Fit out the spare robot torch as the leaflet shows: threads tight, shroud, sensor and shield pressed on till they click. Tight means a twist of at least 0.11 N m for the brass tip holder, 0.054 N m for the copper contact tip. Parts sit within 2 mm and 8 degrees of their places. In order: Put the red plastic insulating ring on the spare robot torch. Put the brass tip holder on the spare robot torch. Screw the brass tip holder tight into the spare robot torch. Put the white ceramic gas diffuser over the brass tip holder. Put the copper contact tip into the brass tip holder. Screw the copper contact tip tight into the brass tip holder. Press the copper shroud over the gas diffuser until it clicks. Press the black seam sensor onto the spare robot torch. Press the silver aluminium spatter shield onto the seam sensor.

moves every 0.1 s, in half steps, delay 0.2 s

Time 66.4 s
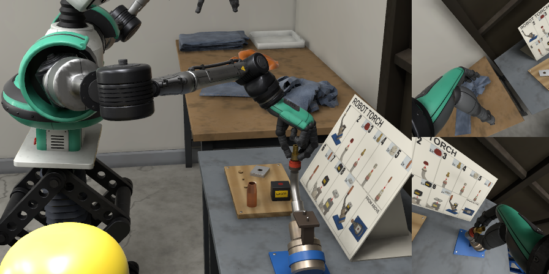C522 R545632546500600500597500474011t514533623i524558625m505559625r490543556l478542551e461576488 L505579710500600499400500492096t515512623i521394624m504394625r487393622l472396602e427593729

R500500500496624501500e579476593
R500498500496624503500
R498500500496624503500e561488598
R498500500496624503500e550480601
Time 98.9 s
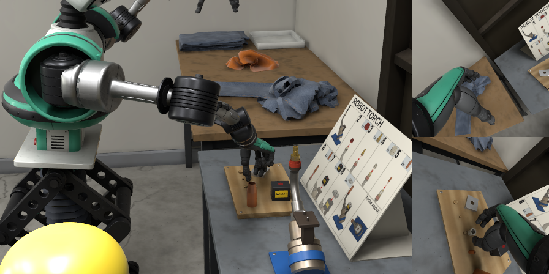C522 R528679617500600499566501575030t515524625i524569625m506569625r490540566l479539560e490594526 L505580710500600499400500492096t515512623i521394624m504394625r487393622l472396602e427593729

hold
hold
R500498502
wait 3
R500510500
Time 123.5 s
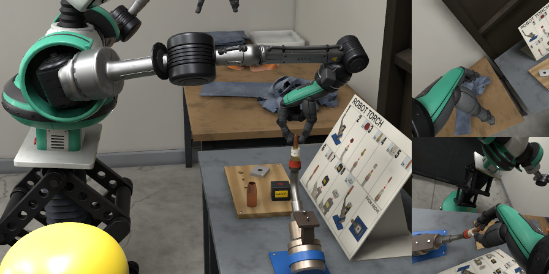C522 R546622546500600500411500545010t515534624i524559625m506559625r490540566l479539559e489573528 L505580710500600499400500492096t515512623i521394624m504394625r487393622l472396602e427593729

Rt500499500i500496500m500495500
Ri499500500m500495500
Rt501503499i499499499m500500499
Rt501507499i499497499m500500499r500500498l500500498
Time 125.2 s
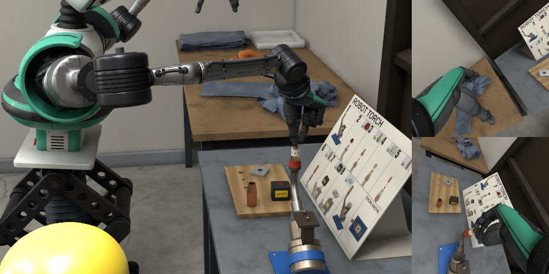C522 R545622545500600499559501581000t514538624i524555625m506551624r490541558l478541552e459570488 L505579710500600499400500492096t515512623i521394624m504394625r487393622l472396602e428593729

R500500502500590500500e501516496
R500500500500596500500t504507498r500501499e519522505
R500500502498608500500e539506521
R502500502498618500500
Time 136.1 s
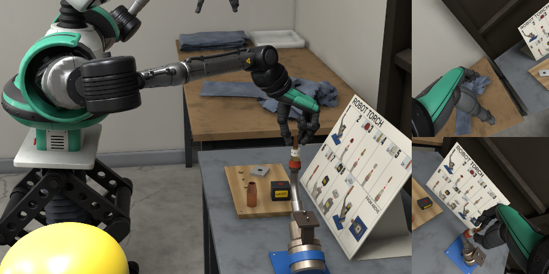C522 R545623545500600499590501544016t515531624i524562625m506562626r490540566l478539559e455572485 L505579710500600499400500492096t515512623i521394624m504394625r487393622l472396602e427593729

R502500500503392504500 Le498498500
R502500500505384503500
R500496502504378501500
R498502502503378504500
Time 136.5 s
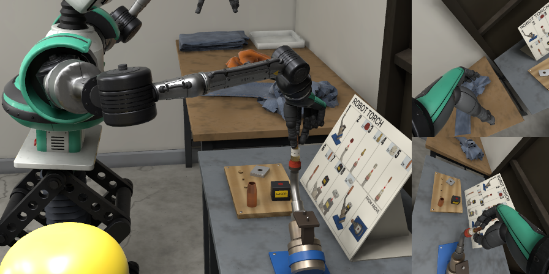C522 R546623545500600498538502592016t515531624i524562625m506562626r490540566l478539559e461578488 L505579710500600499400500492096t515512623i521394624m504394625r487393622l472396602e428594729

R499500504503378504500
R499500504503384504500e584500612
R499500504501410504500
R498496502498442502500
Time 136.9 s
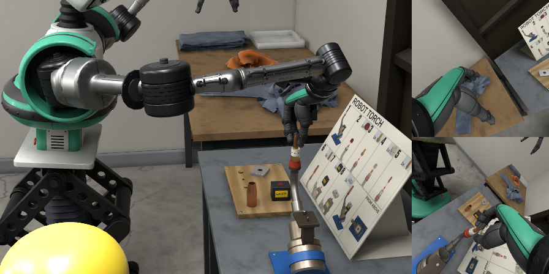C522 R546623545501600500457500590016t515531624i524562625m506562626r490540566l478539559e478580504 L505579710500600499400500492096t515512623i521394624m504394625r487393622l472396602e427593729

R498498500498460502500
R498500498498464502500e519494545
R498502502498464502500e515478548
R499500504500464500500e513460548
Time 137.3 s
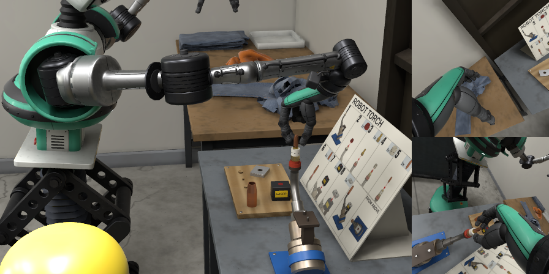C522 R546623545500600500424500565016t515531624i524562625m506562626r490540566l478539559e486580518 L505579710500600499400500492096t515512623i521394624m504394625r487393622l472396602e427593729

R500496502500470500500e507458550
R500496498500482498500
hold
hold
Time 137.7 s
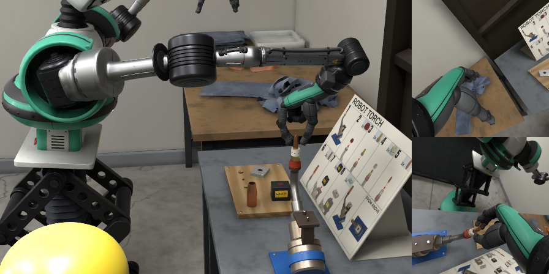C522 R546623546499600500411500546016t515531624i524562625m506562626r490540566l478539559e489574528 L505580710500600499400500492096t515512623i521394624m504394625r487393622l472396602e427593729

hold
hold
hold
hold
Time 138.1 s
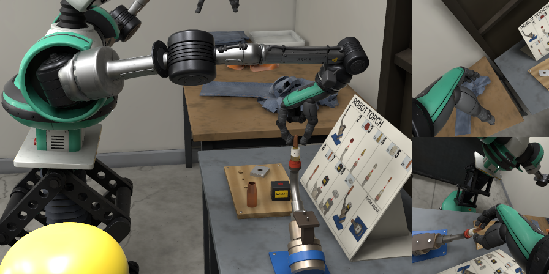C522 R546623546500600500411500545016t515531624i524562625m506562626r490540566l478539559e489572529 L505579710500600499400500492096t515512623i521394624m504394625r487393622l472396602e427593729

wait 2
Rt500505500i500495500m500495500
hold
Rt500505500i500494500m500494500
Rt500504500i500494500m500494500
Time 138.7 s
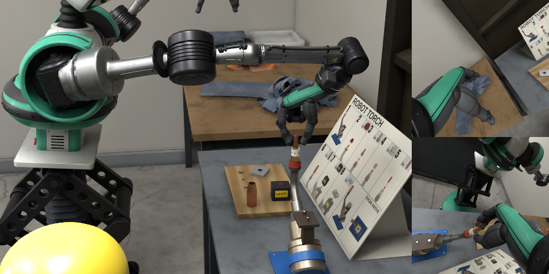C522 R546623546500600500411500545016t515531624i524562626m506562626r490540566l478539559e489572529 L505579710500600499400500492096t515512623i521394624m504394625r487393622l472396602e427593729

Rt500504500i500494500m500494500
Rt500501499i499496499m500499499
Rt501505498m500499498r500500499
Rt501506498m500499498r500500497l500500497
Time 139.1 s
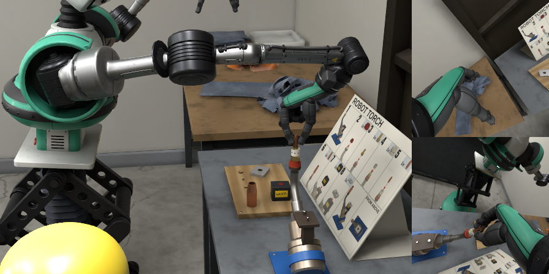C522 R546623546500600500411500545003t515537625i525555626m506554626r490540566l478539559e489572529 L505579710500600499400500492096t515512623i521394624m504394625r487393622l472396602e427593729

R500500500500518500500t501507498i499497498m500498499
R498500500498562500500r500500497e477508431
R498500498498600500500i499496499r500500497l501501498
R499498496500618500500l501501498e432506368
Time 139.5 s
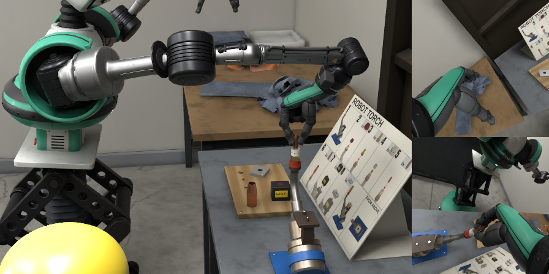C522 R546623546500600499415500553002t515538624i524555625m506554625r490540563l478540556e489572528 L505580710500600499400500492096t515512623i521394624m504394625r487393622l472396602e427593729

R498498498500622498500t502507498i499496499r500500497l501501498
R498498500500624498500t502507498i499495498m500497499l500500498
R500498500500624498500t503507498r500501497l500500498
R500498500502622498500l500501498e413490425
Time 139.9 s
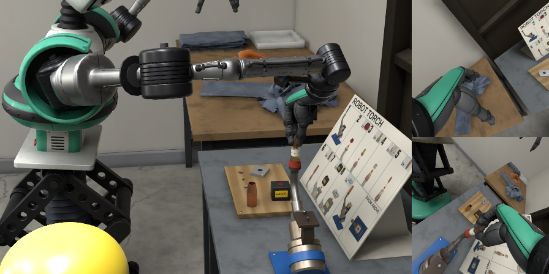C522 R546623545499600498479502598001t514538624i524554626m506554625r490540560l479541554e477573505 L505579710500600499400500492096t515512623i521394624m504394625r487393622l472396602e428593729

R498498500501616496500t503508498r500501498
R498498502501604496500l500501499e440480464
R498500502500596498500i498495498m500498499r499501499
R498500502500592500500e475490488
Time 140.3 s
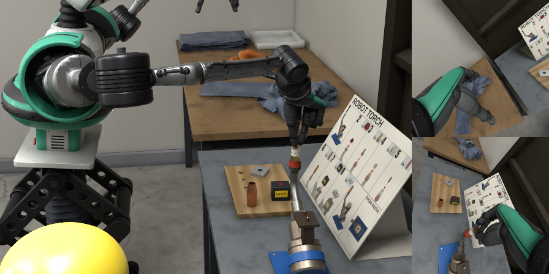C522 R545623545499600499558501582000t514538624i525554625m506553625r490541557l479542552e461571489 L505579710500600499400500492096t515512623i521394624m504394625r487393622l472396602e427593729

R500498502500590500500e493508493
R500498502498592498500r500501499l500500499e510518500
R500500502496602501500e531514514
R500498502498614500500
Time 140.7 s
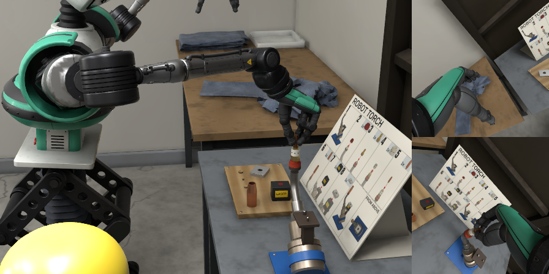C522 R545623545499600501595501532000t514538624i524554625m506553625r490542557l478542551e455570486 L505579710500600499400500492096t515512623i521394624m504394625r487393622l472396602e427593729

R500498502498622498500
R500498502496624499500
R500498502496624501500e579464587
R500498502496624503500e575462598
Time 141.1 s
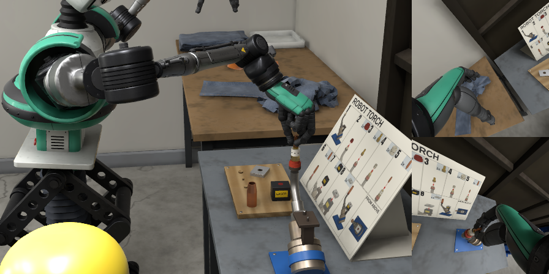C522 R545623545500600501590501456000t514538624i524554625m506553625r490543556l478542551e462570491 L505579710500600499400500492096t515512623i521394624m504394625r487393622l472396602e427593729

R502498502496624503500
R500498500496624503500e565496598
R500500500496624503500e552500594
R500500500496620503500e544500591
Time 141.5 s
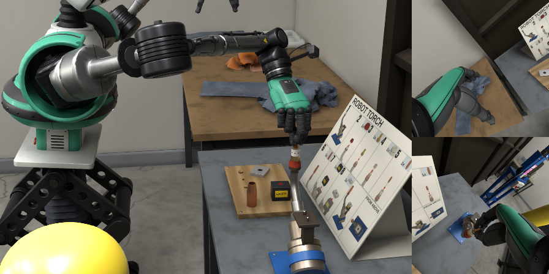C522 R545623546500600501536501407000t514538624i524554625m506553625r490543556l478542551e477564508 L505579710500600499400500492096t515512623i521394624m504394625r487393622l472396602e427593729

R498498500496584503500
R498498500498540502500
hold
Rt504507498m500499500
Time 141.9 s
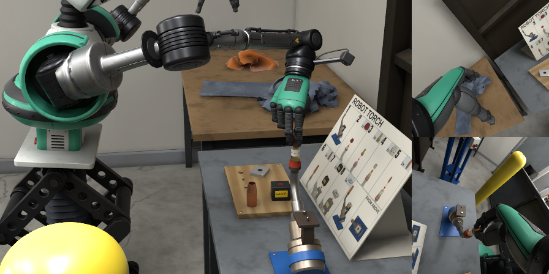C522 R545623546500600500459500409000t514538624i524554625m506553625r490543556l478542551e485564524 L505580711500600499400500492096t515512623i521394624m504394625r487393622l472396602e427593729

Rl501500501
Rt502504499i499497499l500500501
R498498498500496500500t500501500i500499500m500500499l499500500
R498498498500494500500t499499500i500501500m500501500l500500499
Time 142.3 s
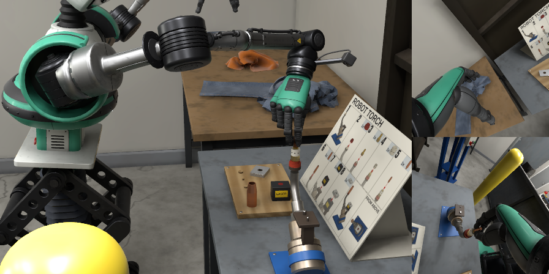C522 R545623546499600500458500409001t515538624i524554625m506553625r490543556l478542551e486565525 L505580710500600499400500492096t515512623i521394624m504394625r487393622l472396602e427593729

R498498498500494500500t499499500i500501500m500502500
R500498500500478500500t500498500i500502500m500503500l501500500
R500498500502438500500t500498500i500503500m500503500e477478466
R500498500502400500500t500495499i500506499m500507500r500499502l500499501
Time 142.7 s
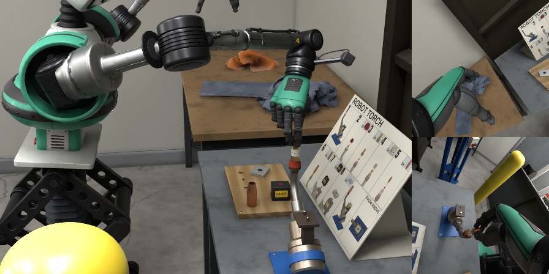C522 R545623546499600500462499408004t514536625i524556626m506554625r490543556l478542550e485564525 L505579710500600499400500492096t515512623i521394624m504394625r487393622l472396602e427593729

R498498498502382500500t501497500i500505500r500499504l501498505e449474424
R498498498500378500500r500497505l501499504
R498500498500380500500r500499506l501498504
R500500500502380500500l500499505e432518409
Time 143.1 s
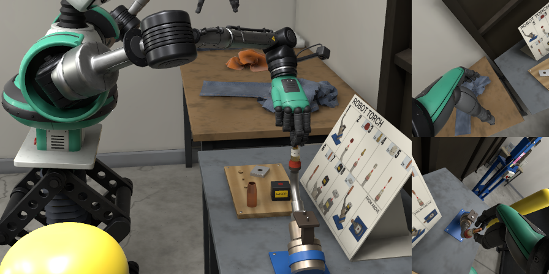C522 R545623546499600500528500404014t515532624i524561625m506561625r490542559l478540553e479560514 L505579710500600499400500492096t515512623i521394624m504394625r487393622l472396602e427593729

R502500500502380502500r500500504
R500498498502380500500e428538420
R500500498502382500500r500500502l501500501
R500498498504386499500r500500501
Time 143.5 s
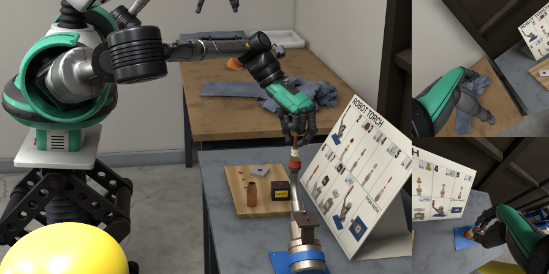C522 R545623546499600499590501457015t515532625i524562626m506562625r490540565l478539559e466563497 L505579710500600499400500492096t515512623i521394624m504394625r487393622l472396602e427593729

R501500496504394501500
R503500495504400499500
R506500497502404500500
R504500497502404502500e523532506
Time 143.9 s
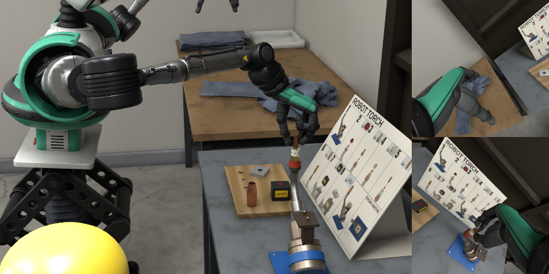C522 R545623546499600499594501533015t515532625i524562626m506562625r490540566l479539559e456571486 L505579710500600499400500492096t515512623i521394624m504394625r487393622l472396602e427593729

R504498499502400502500e540538517 Le500500500
R502502498505392503500
R502500500505384503500
R500500502505380503500
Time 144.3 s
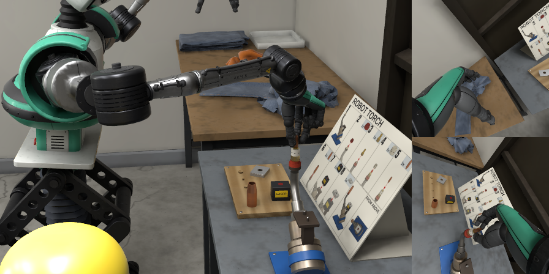C522 R545623545500600498552501585015t515532625i524562626m506562625r490540566l479539559e459577487 L505580710500600499400500492096t515512623i521394624m504394625r487393622l472396602e427593729

R501500504502378502500
R499500504502378502500e591498605
R499498504500386502500
R498498502500416502500
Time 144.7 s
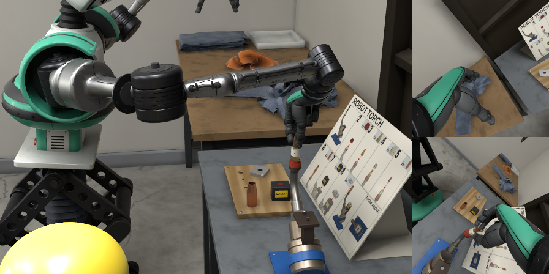C522 R546623545501600500472500596015t515532625i524562626m506562625r490540566l479539559e474581499 L505579710500600499400500492096t515512623i521394624m504394625r487393622l472396602e427593729

R498498502499446504500e535496567
R498500500498460502500
R498498500498462500500e519484545
R498502502498462502500e514474550
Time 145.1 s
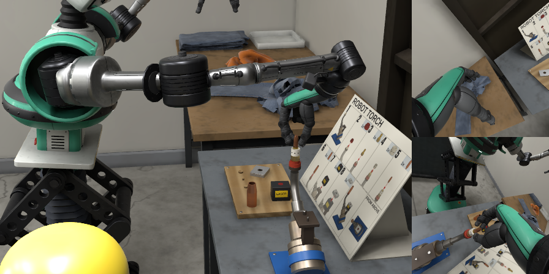C522 R546623546500600500427499568015t515532625i524562626m506562625r490540566l479539559e486580516 L505580710500600499400500492096t515512623i521394624m504394625r487393622l472396602e427593729

R500498502498464502500e513460559
R502498500500474500500e509466545
hold
hold
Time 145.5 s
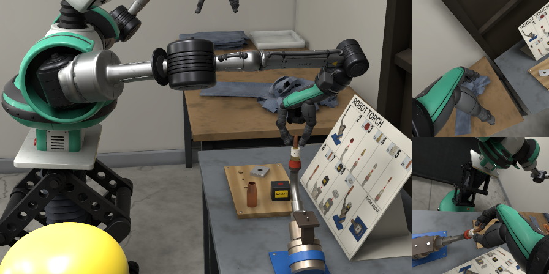C522 R545623546499600500413499550015t515532625i524562626m506562625r490540566l479539559e489575526 L505580710500600499400500492096t515512623i521394624m504394625r487393622l472396602e427593729

hold
hold
hold
Rt500502500i499498500
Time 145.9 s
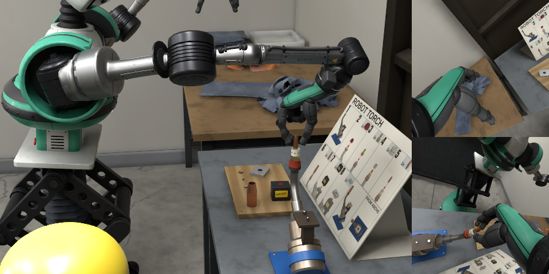C522 R546623546500600500411500545015t515532625i524562626m506562625r490540566l479539559e489573529 L505579710500600499400500492096t515512623i521394624m504394625r487393622l472396602e427593729

Rt500506500i499494500m500496501
Ri500494500
Rt500506500i500493500m500495500
Rt500501500i500493500m500494500
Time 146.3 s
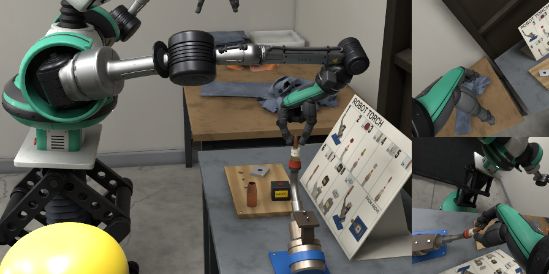C522 R546623546500600500411500545009t515535625i523559626m506560626r490540566l479539559e489573529 L505579710500600499400500492096t515512623i521394624m504394625r487393622l472396602e427593729

Ri500498499m500494499
Rt500500499m500494500
Rt501507498i499495498m500499499
R500500500500502500500t501511497i499493499r500500497l500500498
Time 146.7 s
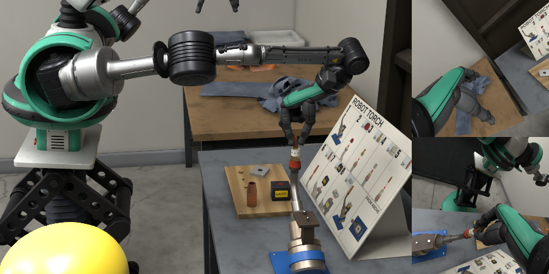C522 R546623546499600500411500545003t515536625i524554626m507553626r490540566l479539559e489573529 L505579710500600499400500492096t515512623i521394624m504394625r487393622l472396602e427593729

R500500500498534500500t501510498e487506462
R500502500498578498500t501508498m499499499r500500497l501500497e464504409
R500500498500610498500t501509498i498494498m499498499r500500497
R498500498500622498500t502509497l501501497e426502365
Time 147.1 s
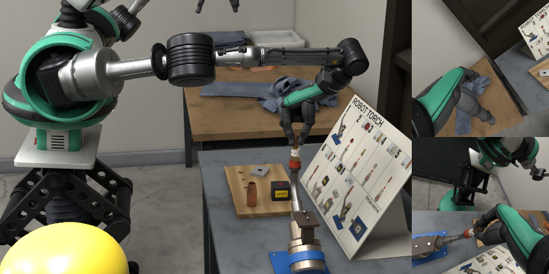C522 R546623546499600499419500558001t514538625i525553627m507554625r490540563l479539558e488573526 L505580711500600499400500492096t515512623i521394624m504394625r487393622l472396602e427593729

R498500500500624498500t503510497i498494498m500497499r500500497
R500500500500624498500r500500497l500500498
R500498502502622498500i498495498l500500498
R500500502502618498500t503509497r500501497l500500498e416488434
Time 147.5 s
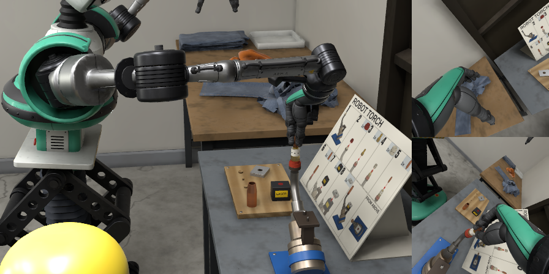C522 R546623545499600498488502599000t513539624i525552626m506553625r490540560l479540554e475573502 L505579710500600499400500492096t515512623i521394624m504394625r487393622l472396602e427593729

R500500502502612498500l500501498
R500500502500602498500
R501500504500596498500
R501500504500592498500r499501499l500501499e482494491
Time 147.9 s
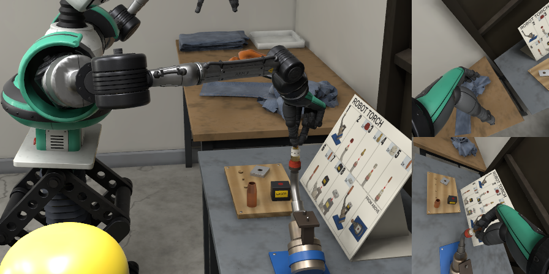C522 R545623545499600499563501577000t512539624i524551626m506552625r490541557l479540552e459571488 L505579710500600499400500492096t515512623i521394624m504394625r487393622l472396602e427592729

R500500502500592498500e500508498
R500500502498596498500e520518506
R502500502498608500500r500502499l500501500
R502498502498618500500
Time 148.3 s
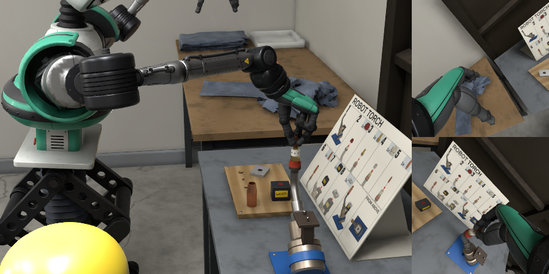C522 R545623545500600500597500525000t512539624i524551626m506552625r490542556l478541551e455571486 L505579710500600499400500492096t515512623i521394624m504394625r487393622l472396602e427593729

R502498502498624500500e572458568
R502500502496624501500
R502500502496624501500e579466593
R502500500496624501500e574472600
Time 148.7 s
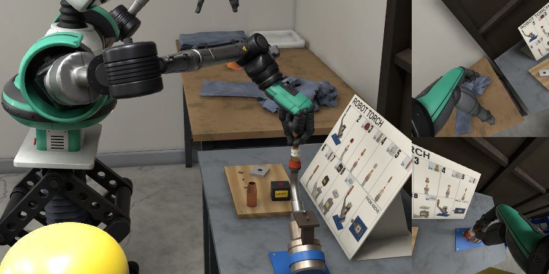C522 R545623546500600501585501447000t512539624i524552626m506553625r490543556l478542551e464568493 L505579710500600499400500492096t515512623i521394624m504394625r487393622l472396602e427593729

R502498500496624501500
R500498500496624503500e558504593
R500500500498624502500e552506594
R498500500498606502500
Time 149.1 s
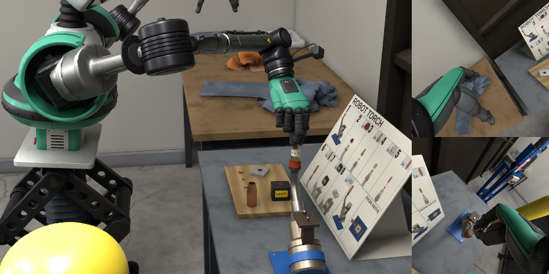C522 R545623546501600500527500404000t512539624i524552626m506553625r490543556l478542551e478563511 L505579710500600499400500492096t515512623i521394624m504394625r487393622l472396602e427592729

R498498500498562502500
R498500498500524502500
hold
R496498499500500500500t504506498i499496498m500499499
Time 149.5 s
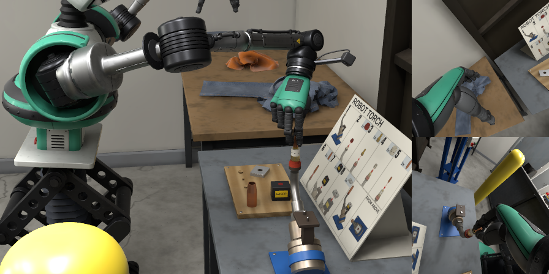C522 R545623546500600500458500409000t512540624i524552626m506553625r490543556l478542551e485565524 L505580710500600499400500492096t515512623i521394624m504394625r487393622l472396602e427592729

Rt504507498r500499501l501499501
Rt504508498i498495498
Rm500498499
R498498498500498502500t503505498i498497499m500500499r500500502l500500501
